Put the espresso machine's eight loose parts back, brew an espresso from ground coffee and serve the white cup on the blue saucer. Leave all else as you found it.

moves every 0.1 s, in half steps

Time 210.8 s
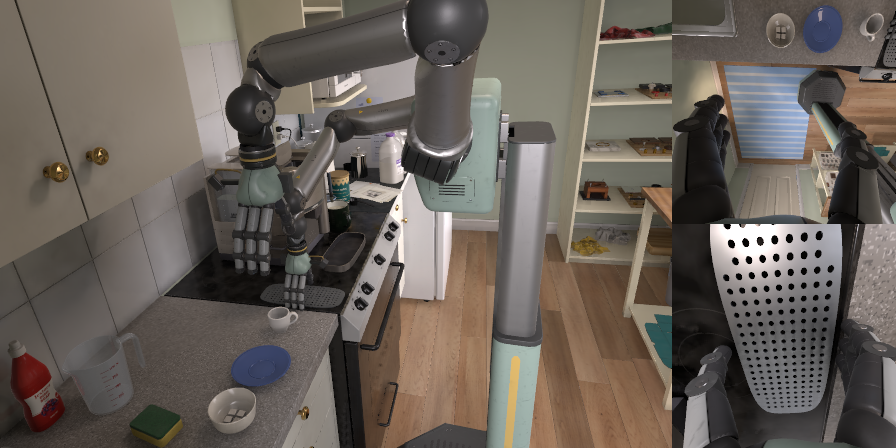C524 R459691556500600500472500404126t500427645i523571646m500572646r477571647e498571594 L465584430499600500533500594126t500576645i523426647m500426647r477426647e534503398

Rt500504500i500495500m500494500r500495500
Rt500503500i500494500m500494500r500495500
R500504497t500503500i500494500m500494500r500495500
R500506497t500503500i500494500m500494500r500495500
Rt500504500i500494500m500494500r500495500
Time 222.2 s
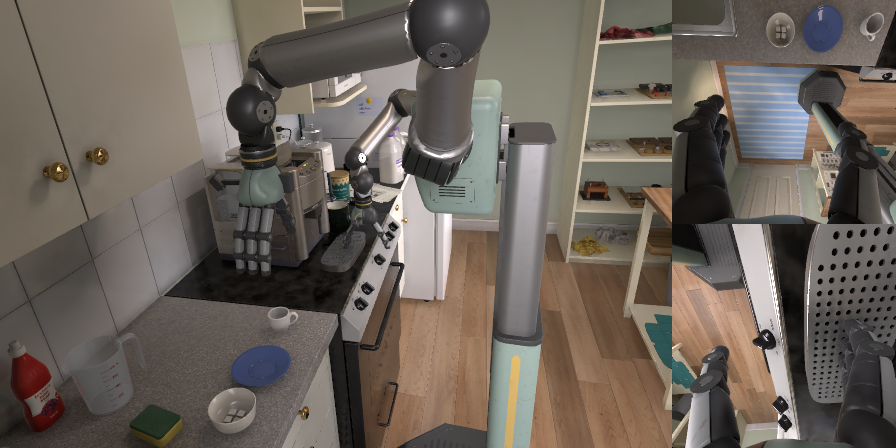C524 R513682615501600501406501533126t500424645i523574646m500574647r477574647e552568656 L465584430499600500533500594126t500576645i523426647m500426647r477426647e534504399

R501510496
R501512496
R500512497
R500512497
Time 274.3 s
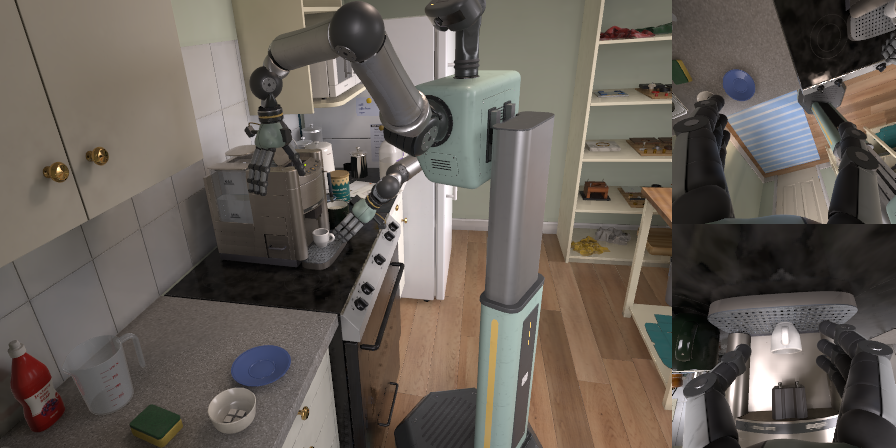C524 R496670623432570521470500405080t500451645i523549647m500548647r477548647e594614679 L458585525500600501567500574126t500576645i523426647m500426647r477426647e511503472

R571492586t500489500i500510500m500511500r500511500
R553480603500502500500t500488499i500511499m500511499r500511499e583452554
R544476608501506501500t500488499i500511499m500511499r500511499
R535472608503512503500t500488500i500512500m500511500r500511500
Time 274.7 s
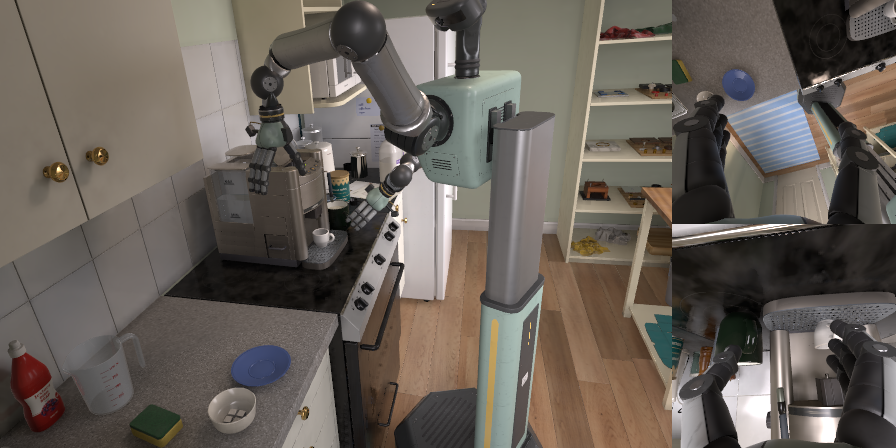C524 R509666645432570523468500405106t500438645i523561647m500562647r477561647e611603691 L458585526500600501567500574126t500576645i523426647m500426647r477426647e511503472

R531472607507520504500t500488500i500509500m500509500r500509500
R529472609509526505500t500490500i500508500m500508500r500507500
R527472612507530507500i500505500r500505500
R521474612509530508500
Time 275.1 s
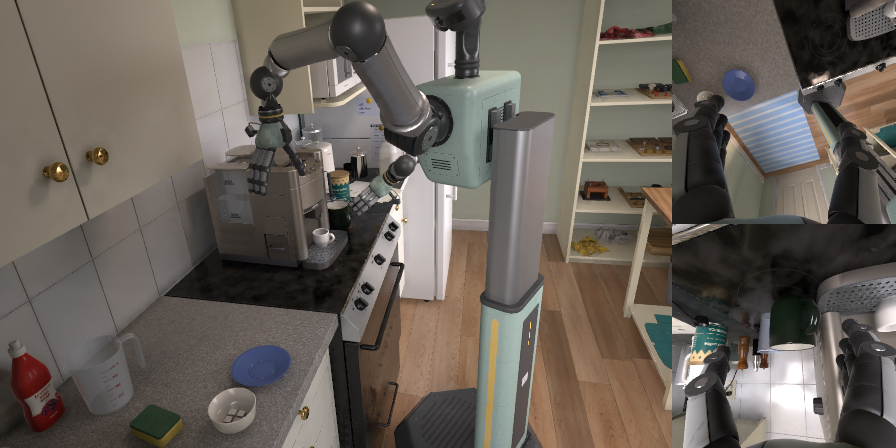C524 R514661669435566538452503413126t500426645i523573647m500573647r477573646e624596695 L458585525500600501567500574126t500576645i523426647m500426647r477426647e511503472

R516480615509528508500e525470511
R510488616509528508500
R502492616509528511500
R496502614509526511500
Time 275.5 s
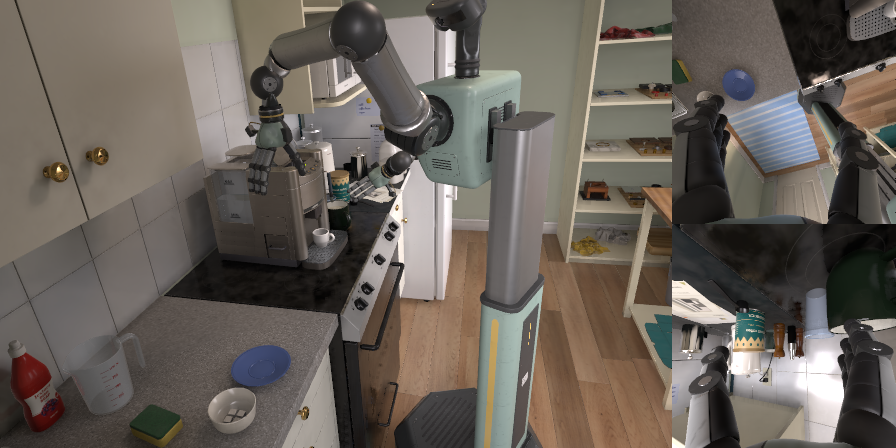C524 R516658691441560553436504423126t500424645i523574647m500574647r477574646e628591697 L458585525500600501567500574126t500576645i523426647m500426647r477426647e511503472

R486510613510526509500
R476518609512526511500
R465528603511526512500
R458534593511524512500
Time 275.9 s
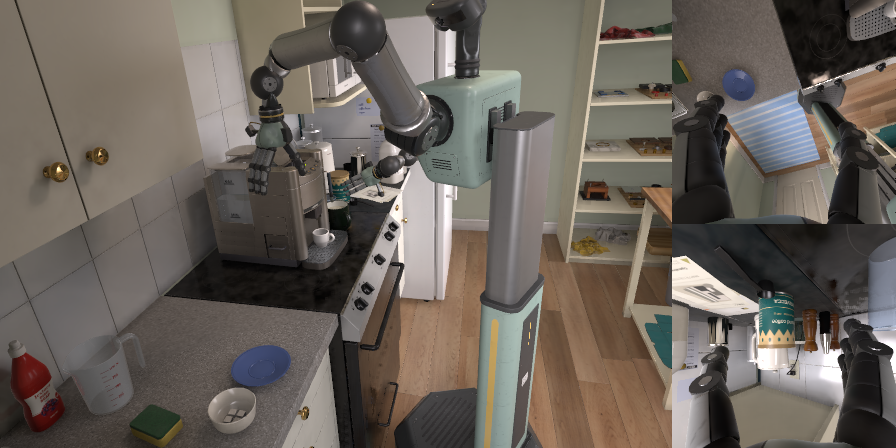C524 R511662719449550570420504440126t500424645i523574647m500574647r477574647e620594696 L458585525500600501567500574126t500576645i523426647m500426647r477426647e511503472

R457536576511520512500e424526483
R461534556509516511500e429524480
R469526542506514508500e439524478
R478522528503510505500
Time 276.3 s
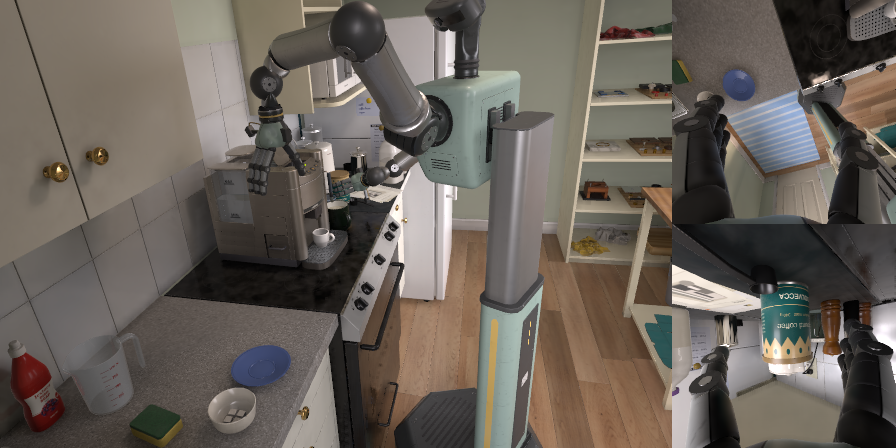C524 R502669734456542580412501452126t500424645i523574647m500574647r477574647e606599692 L458585526500600501567500574126t500576645i523426647m500426647r477426647e511503471

R489510512
hold
hold
hold
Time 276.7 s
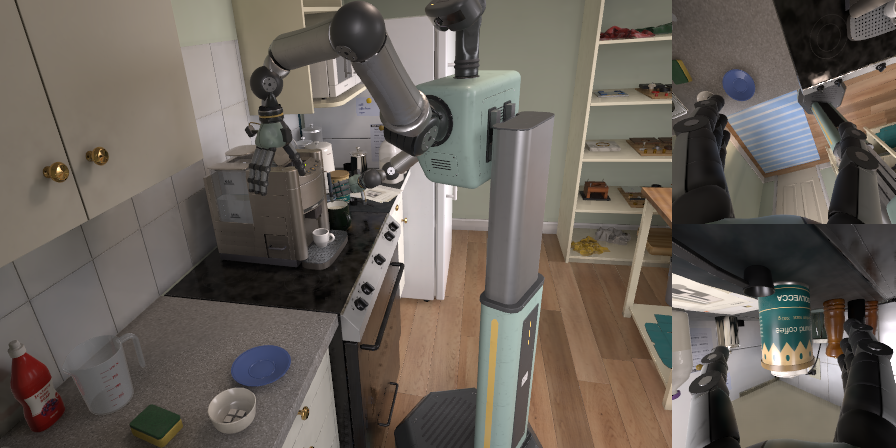C524 R500671736457541581412500453126t500424645i523574647m500574647r477574647e603600691 L458585525500600501567500574126t500576645i523426647m500426647r477426647e511503471

R490510518
R477522538501500501500
R473526546
R476522543
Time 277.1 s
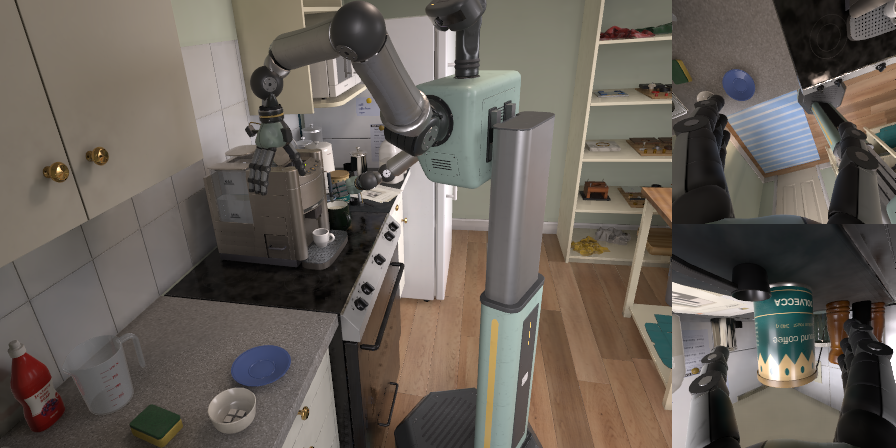C524 R496674743457540581412500453126t500424645i523574647m500574647r477574647e598603688 L458585525500600501567500574126t500576645i523426647m500426647r477426647e511503471

R481518539
R486514533
R488510529
R489510525
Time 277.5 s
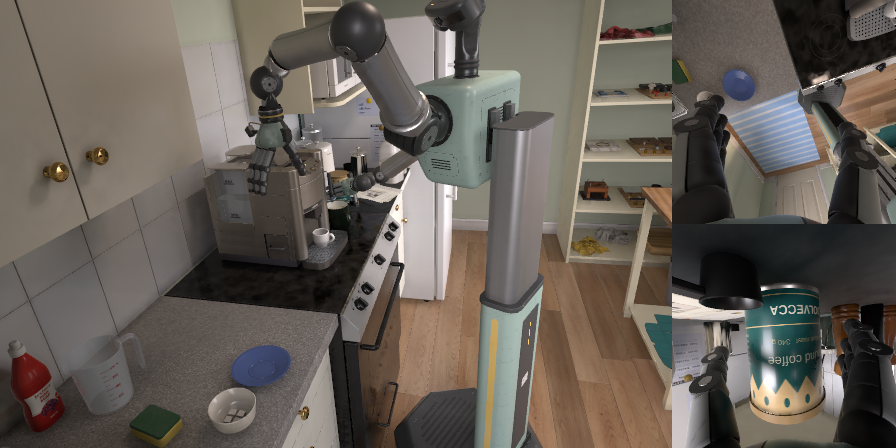C524 R492678750457540581412500453126t500424645i523574647m500574647r477574647e591606683 L458585525500600501567500574126t500576645i523426647m500426647r477426647e511503471

R491508522
R493506517
R494506516
R495504514
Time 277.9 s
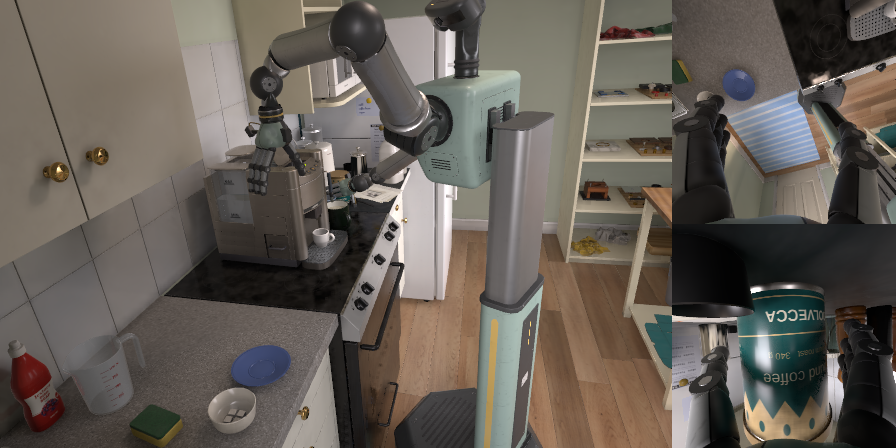C524 R490680755457540581412500453126t500424645i523574647m500574647r477574647e585608680 L458585525500600501567500574126t500576645i523426647m500426647r477426647e511503471

R499502507
hold
hold
R503496500
Rt500502500i500498500m500498500r500498500
